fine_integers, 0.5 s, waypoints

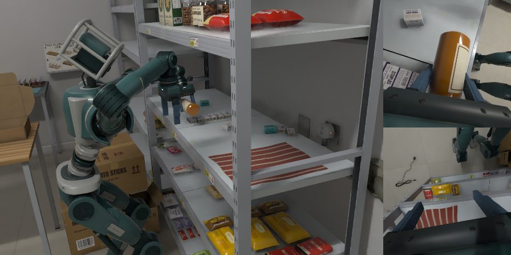R 256 -329 213, 0 0 -100, 0 100 0, 110. L 499 93 94, 0 -51 -86, -100 -1 0, 62. Base. Camera -140 -1467 601, 36 87 -34, 91 -40 -6
25553,-32932,21254,3,-31410,1,11000,49860,9267,9412,19330,-19048,5293,6161,0,0,0

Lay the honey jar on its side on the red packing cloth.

25483,-32941,21271,2,-31418,-1,11000,49810,9283,9608,19316,-19039,5325,5175,687,-8387,-189
